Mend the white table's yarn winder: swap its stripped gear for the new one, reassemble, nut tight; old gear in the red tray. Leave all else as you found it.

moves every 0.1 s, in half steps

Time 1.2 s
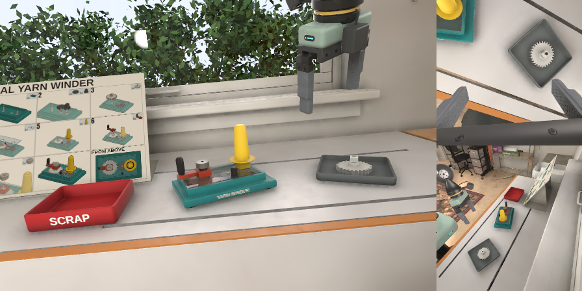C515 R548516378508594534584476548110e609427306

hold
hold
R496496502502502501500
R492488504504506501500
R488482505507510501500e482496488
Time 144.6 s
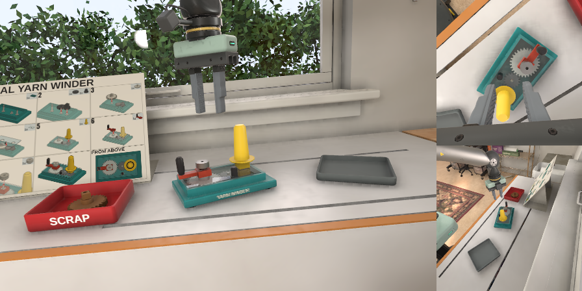C515 R495517387500600500414500551035e561440328

R505486497
hold
hold
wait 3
R498502499
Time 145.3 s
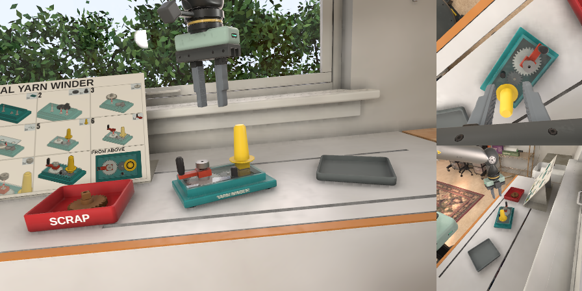C515 R496516387500600500414500551035e561439327

hold
hold
hold
hold
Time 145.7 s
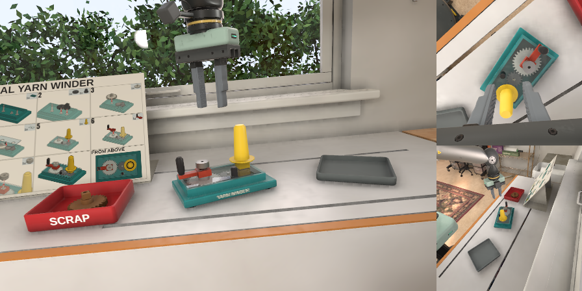C515 R496516387500600500414500551035e561439327

hold
hold
hold
hold
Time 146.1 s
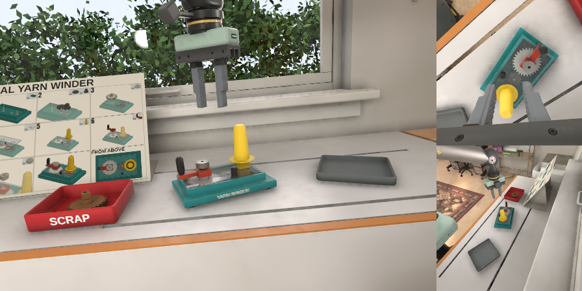C515 R495516387500600500414500551035e561439327

done
